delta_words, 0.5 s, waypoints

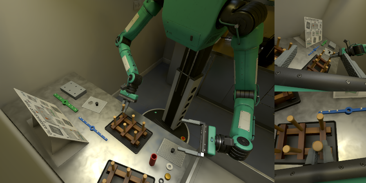R -40 724 606, -31 78 -55, -87 0 50, 12. L 224 532 327, -95 10 30, 26 -29 92, 110. Base. Camera 848, 5 68 73, 100 -7 0

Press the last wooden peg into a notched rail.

R down 15 close 12 L right 0 tipaway 0 B500500500
